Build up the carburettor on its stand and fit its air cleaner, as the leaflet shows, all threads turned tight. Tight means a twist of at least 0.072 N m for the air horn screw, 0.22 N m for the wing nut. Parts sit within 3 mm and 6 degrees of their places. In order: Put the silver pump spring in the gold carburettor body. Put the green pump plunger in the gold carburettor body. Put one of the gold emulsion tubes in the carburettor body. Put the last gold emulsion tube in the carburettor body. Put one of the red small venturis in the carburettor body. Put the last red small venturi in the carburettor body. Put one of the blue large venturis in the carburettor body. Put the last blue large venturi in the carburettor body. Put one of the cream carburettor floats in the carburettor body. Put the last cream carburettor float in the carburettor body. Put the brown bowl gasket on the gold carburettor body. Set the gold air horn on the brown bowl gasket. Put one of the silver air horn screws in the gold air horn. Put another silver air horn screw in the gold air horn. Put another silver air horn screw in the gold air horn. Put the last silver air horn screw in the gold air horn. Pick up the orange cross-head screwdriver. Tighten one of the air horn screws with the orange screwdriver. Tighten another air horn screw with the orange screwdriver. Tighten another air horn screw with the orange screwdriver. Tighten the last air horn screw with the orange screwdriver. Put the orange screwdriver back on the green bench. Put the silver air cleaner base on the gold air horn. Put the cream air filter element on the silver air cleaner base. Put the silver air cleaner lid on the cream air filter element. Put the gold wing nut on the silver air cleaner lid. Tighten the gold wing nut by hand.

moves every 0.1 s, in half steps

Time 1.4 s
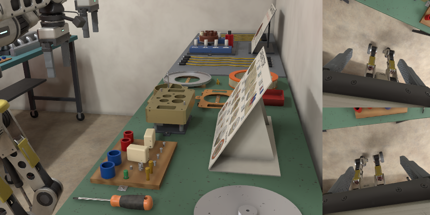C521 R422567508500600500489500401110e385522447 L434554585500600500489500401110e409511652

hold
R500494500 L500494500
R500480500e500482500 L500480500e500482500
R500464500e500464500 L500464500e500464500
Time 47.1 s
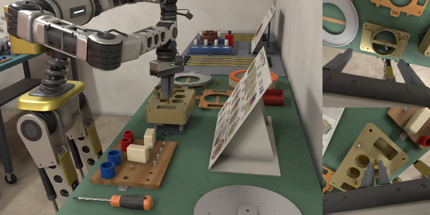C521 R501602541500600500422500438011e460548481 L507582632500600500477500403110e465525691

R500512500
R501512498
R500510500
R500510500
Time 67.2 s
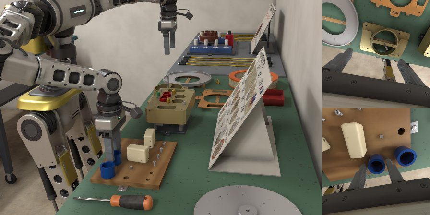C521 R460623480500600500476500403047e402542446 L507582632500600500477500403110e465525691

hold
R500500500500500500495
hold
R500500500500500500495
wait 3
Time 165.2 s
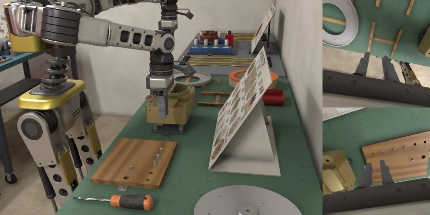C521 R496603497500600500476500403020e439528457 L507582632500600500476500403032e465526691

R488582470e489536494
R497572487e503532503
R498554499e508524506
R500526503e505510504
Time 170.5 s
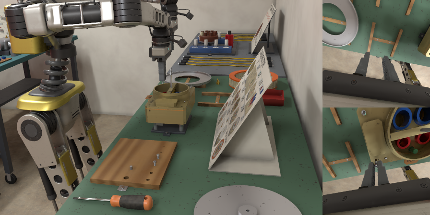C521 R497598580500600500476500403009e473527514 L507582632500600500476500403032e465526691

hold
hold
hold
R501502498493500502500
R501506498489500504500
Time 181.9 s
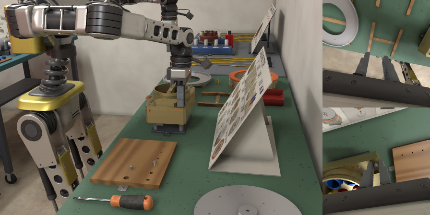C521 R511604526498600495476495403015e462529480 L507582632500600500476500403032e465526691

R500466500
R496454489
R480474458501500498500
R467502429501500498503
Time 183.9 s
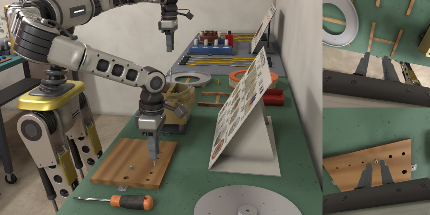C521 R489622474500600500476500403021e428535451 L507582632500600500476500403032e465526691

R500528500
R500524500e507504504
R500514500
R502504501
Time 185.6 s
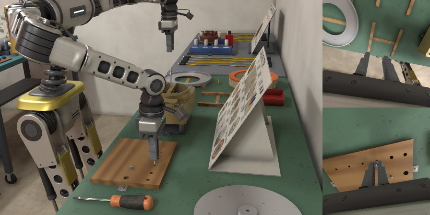C521 R489622475500600500476500403008e429535451 L507582632500600500476500403032e465526691

R498460534
R497460560
R498458584
R495458594
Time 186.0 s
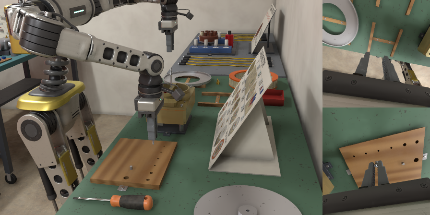C521 R488612490500600500476500403008e431532452 L507582632500600500476500403032e465526691

R495458594e538478520 Le500498500
R495458594e545476527
R495458594
R497458596
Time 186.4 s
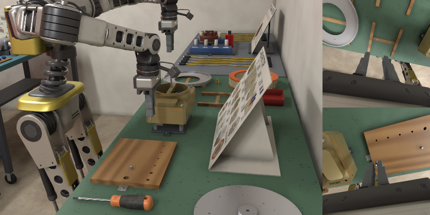C521 R487603511500600500476500403008e440527458 L507582632500600500476500403032e465527691

R498456594
R496458590
R494466583
R497494557
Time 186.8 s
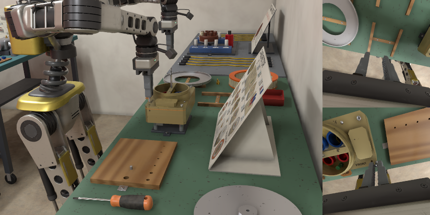C521 R485595530500600500476500403008e451523467 L507582632500600500476500403032e465526691

R500518528
R501518508
hold
R500502500
hold
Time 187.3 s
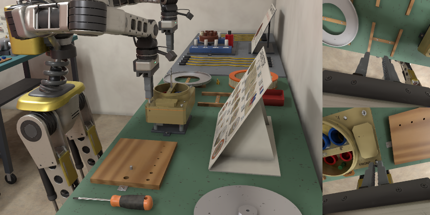C521 R485598532500600500476500403008e454525470 L507582632500600500476500403032e465527691

hold
hold
R498502499
R497506500
R499508502
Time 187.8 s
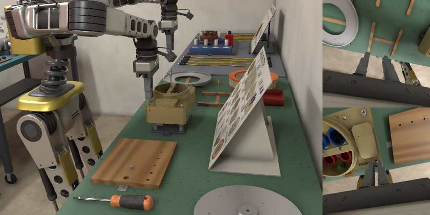C521 R485599532500600500476500403008e454525470 L507582632500600500476500403032e465527691

hold
R500504500
R500504500
R500506500
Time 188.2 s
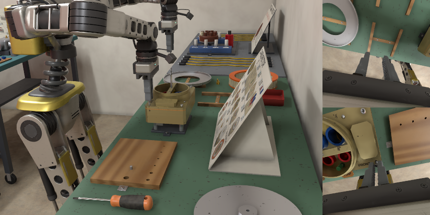C521 R485600532500600500476500403008e454526470 L507582632500600500476500403032e465527691

hold
R500506500
R500510500
R500512500
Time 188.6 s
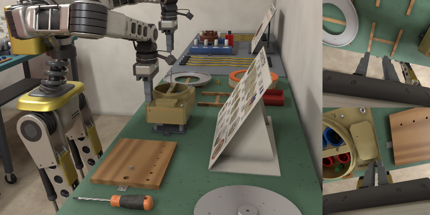C521 R485601532500600500476500403008e454527470 L507582632500600500476500403032e465527691

R500512500e503500503
R500512500
R500510500
R500504500500500500505
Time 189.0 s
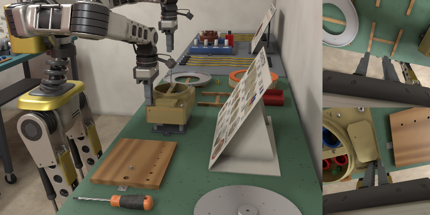C521 R485604532500600499476499403009e455527471 L507582632500600500476500403032e465526691

hold
hold
hold
hold
R502500501500500500510
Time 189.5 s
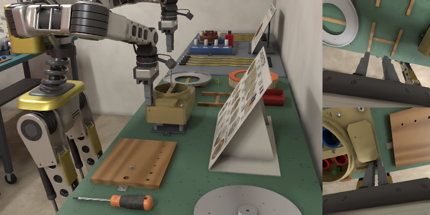C521 R485604532500600500476500403018e455527470 L507582632500600500476500403032e465526691

R502500501500500500506
R500492500
R500468497
R498454490501506498500
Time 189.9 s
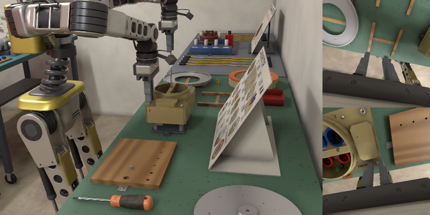C521 R485599532500600500476500403014e454525470 L507582632500600500476500403032e465526691

R493468471505528497500
R490490453509548492505
R487506443512556492500
R484514440511558493504
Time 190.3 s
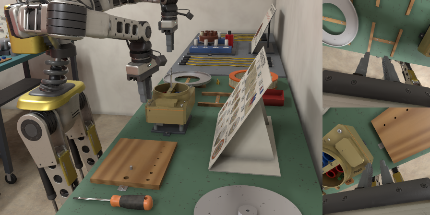C521 R483598521506600506443509418022e444525460 L507582632500600500476500403032e465526691

R485516439511560493500
R488516439510560490500e426506458
R487516437509558492500e427506466 Le502508501
R485514439509558492505
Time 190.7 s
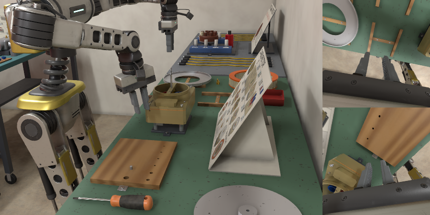C521 R480601507516598509414518453027e428527451 L507582632500600500476500403032e465526691

R487514437511560493500
R488514436512560492500
R487516437510558490500
R487516437509558492505
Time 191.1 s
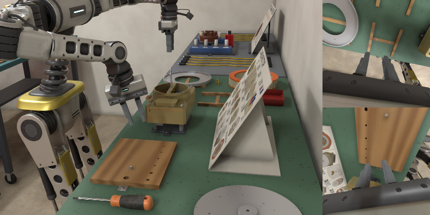C521 R477604493526596508404527497032e411531446 L507582632500600500476500403032e465527691

R488514436509560492500
R486514435509560492503
R486514435512558492500
R486514435512558492500
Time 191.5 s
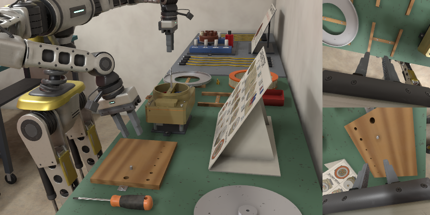C521 R475607479535594502415530543035e397533445 L507582632500600500476500403032e465527691

R485514436509560492500
R485516436509560492505
R485516433512558492500
R485514433510558490500
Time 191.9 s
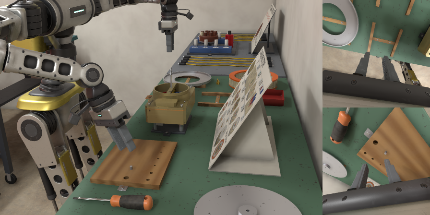C521 R471611464539592493445529578040e388533446 L507582632500600500476500403032e465527691

R484514435509560492500
R484514435511560493505
R482514434512560492500
R482514434510558490500
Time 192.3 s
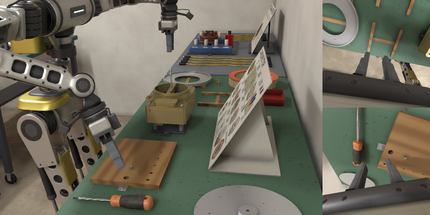C521 R468614449539590483487524596045e383533446 L507582632500600500476500403032e465527691

R484516435509558492500
R484516440508554494503
R489520457507540495500
R492520475505524497500
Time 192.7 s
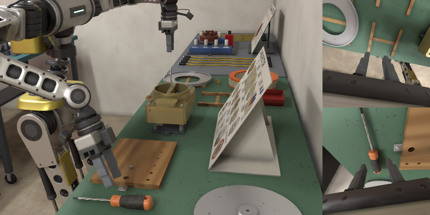C521 R465618438536590475523518596048e382533447 L507582632500600500476500403032e465527691

R496510489501510498500
hold
R500500500500500500500
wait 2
R505514497
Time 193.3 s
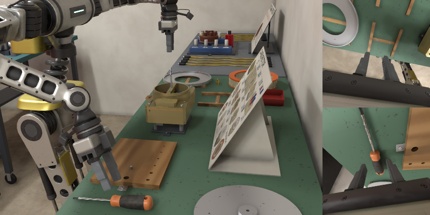C521 R465619437535590474525517595048e383533446 L507582632500600500476500403032e465527691

R509526492
R513532490500498500500
R512532489
R512530492
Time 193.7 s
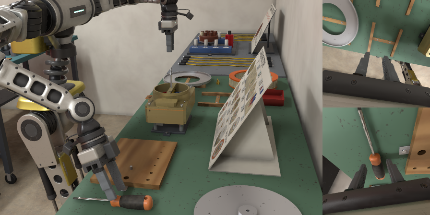C521 R467625435536590475524517595048e388535446 L507582632500600500476500403032e465527691

R512526492500498500500
R507516495
R501506498
hold
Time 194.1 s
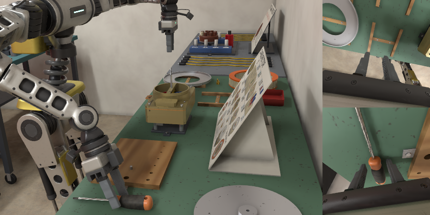C521 R469629434536590475524517596048e391536445 L507582632500600500476500403032e465527691

hold
R500500500500500500468
hold
hold
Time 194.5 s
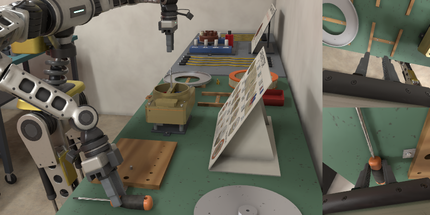C521 R469629434536590475524517596028e391536445 L507582632500600500476500403032e465527691

hold
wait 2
R500488500 L492496481500484500500
R499476504 L482492462500466500503
R502466520504494493500 L475490446500452500500
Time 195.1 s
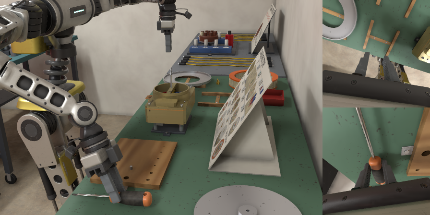C521 R468626435537590476523517596028e390535445 L504580626500600500493500400035e467526689

R505462541508486484500 L470488436500442500503
R507462570516478471500 L469486433500438500500
R508464597520470462500 L468484432500438500500
R506464609521466458500 L468486432500438500500e544476456
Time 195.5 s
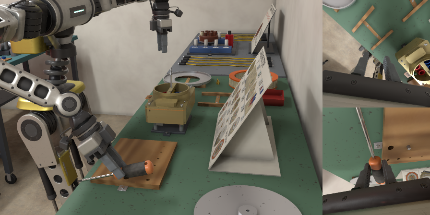C521 R470617452559580495507501600028e380532447 L497577611500600500538500408036e477523682

R505462610523466457500 L471486432498438499503e543472447
R505460610523466457500 L469486431498438499500
R503460613524464458500 L468486432499436502500
R501460615524464458500e488516505 L468486432499436502500
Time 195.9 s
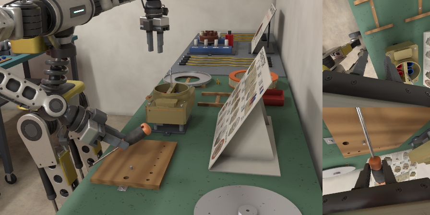C521 R470608477579555527478485596028e372533450 L491574596500600500577500436039e486518670

R501460612523464457500e518510494 L469486431500438500503
R499460608523466457500e544502484 L469486431500438500500
R496460608523466459500 L471486432498438499500
R496456608521466458500 L469486433498438499500
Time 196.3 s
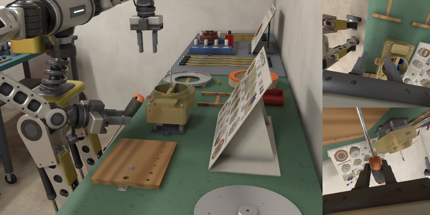C521 R469599501581522555448482584028e379534447 L484571581501600500597500477042e494512654

R495456607523464457500e581530486 L468486432499438502503e512466425
R493456606523464457500e575546494 L468486432499438502500
R489454615525462453500 L468486432500438500500
R488454609526466456500 L469486433498438499500
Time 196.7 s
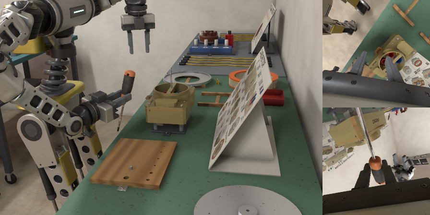C521 R467590525564485575423490563028e398543446 L477568565500600501597500524045e496504636

R490460598522468461500 L471486432498436499503
R491474578515474469500 L468486432500438500500
R492488551511482478500 L468486432500438500500
R495496525 L468484432497438500500
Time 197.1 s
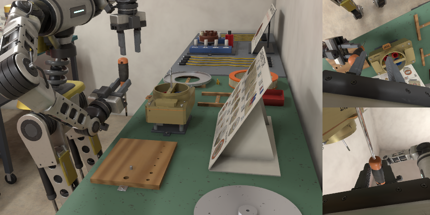C521 R465585540545464582413501549028e413554450 L470565550500600501575499567048e493499619

R499500507501498498500 L471486435497440500500
L475488446500452500500
L480492461500464500503
L491496480500480500500
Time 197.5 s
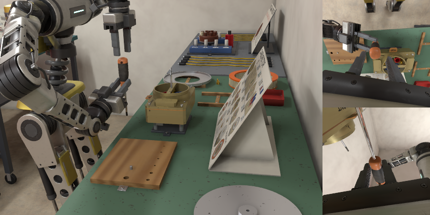C521 R465585540545464582413501549028e414554450 L465563539500600501549499587051e489495607

hold
hold
hold
hold
L500520500
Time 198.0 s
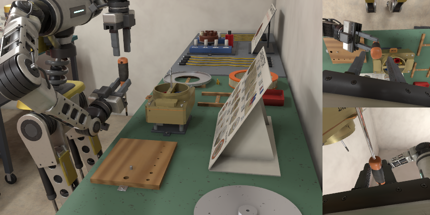C521 R465585540545464582413501549028e414554450 L465562539500600501548499588051e488495606

L500542500
L499552502
L500552500
L500550500
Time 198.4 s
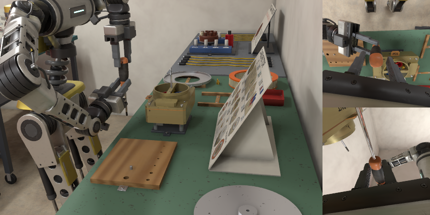C521 R465585540545464582413501549028e414554450 L465573539500600501548500588051e490499604

L499542502
L499524502497500500500
L500508500
hold
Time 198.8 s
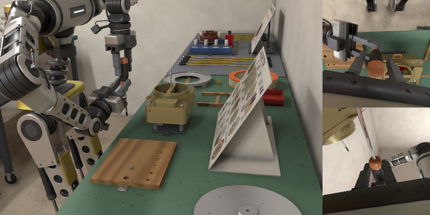C521 R465585540545464582413501549028e414554450 L465579539500600499548501588051e491501603

hold
L500500500500500500463
hold
hold
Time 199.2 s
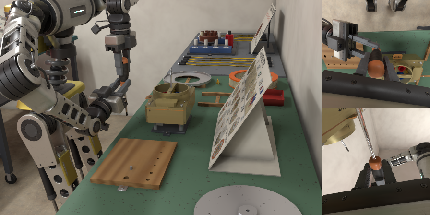C521 R465585540545464582413501549028e414554450 L465579539500600499548501588031e491501603

hold
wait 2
R500500500500500500520
hold
hold
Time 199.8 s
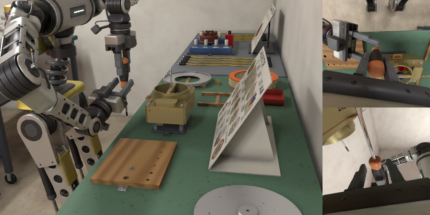C521 R465585540545464582413501549048e414554450 L465579539500600499548501588031e491501603

hold
R493506489
R483514470
R472522452496500502500
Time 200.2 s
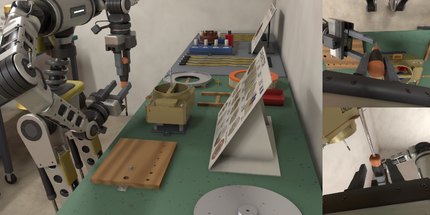C521 R463587536545465582413501549048e412554450 L465579539500600499548501588031e491501603

R465532438486500507500
R467532442478500511500
R476526457476500514500
R486516476480500512500
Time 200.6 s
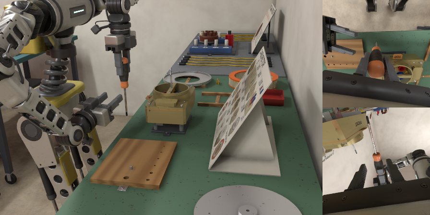C521 R457593524548482586413501549048e401546446 L465579539500600499548501588031e491501603

hold
hold
hold
R500500500 L518480494501454498500
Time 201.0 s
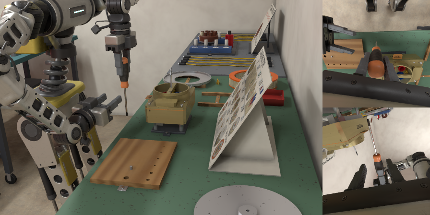C521 R457593524548484586413501549048e399544446 L465579539500600500544500590031e491501603

L537458486500408497500e482460506
L552440481498394499500e478454508
L560430477500394500500
L564424475500392500500
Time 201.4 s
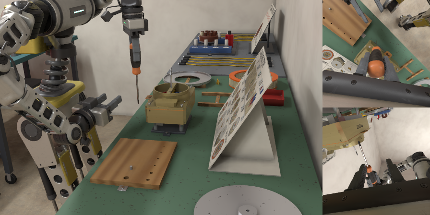C521 R457593524548484586413501549048e399544446 L477565535501600500465500594031e487493604

L562432475498400499500
L541476485498440499500
L519518492500480500500
L508522496
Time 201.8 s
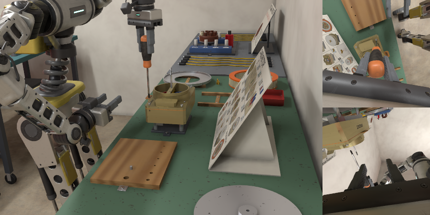C521 R457593524548484586413501549048e399544446 L485561532501600500432500574031e484490602

hold
R500500500
hold
L500502500
L498510499
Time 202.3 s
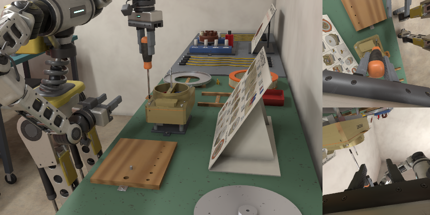C521 R457593524548484586413501549048e399544446 L485562532501600500433501574031e485491602

L498518499499500502500
L498518499
L500514500
L499508502
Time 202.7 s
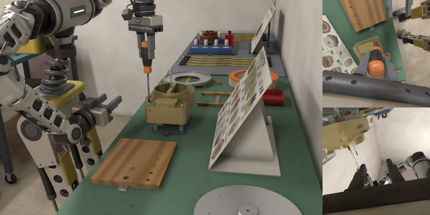C521 R457593524548484586413501549048e399544446 L485565532500600500433501574031e485492602

L497504500
hold
hold
L500502500499548502500
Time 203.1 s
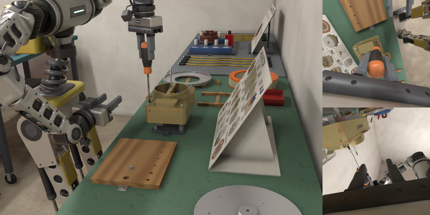C521 R457593524548484586413501549048e399544446 L485566532501600500433501574031e485492602

L500504500499598502500
L500504500502616501500
L500504500502616501500
L502504501499616502500
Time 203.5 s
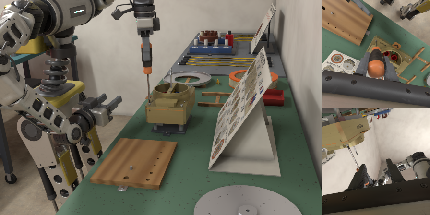C521 R457593524548484586413501549048e399544446 L485566532501600500506500600031e489498603

L502504501499618502500
L500504500500618500500
L500504500500618500500
L502504501502616501500
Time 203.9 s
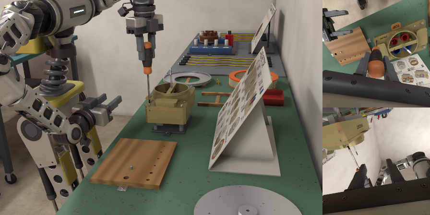C521 R457593524548484586413501549048e399544446 L485566532500600499582500558031e492504603

L502504501500616503500e509520502
L502504501500618500500
L502504501500618500500
L502504501502616501500
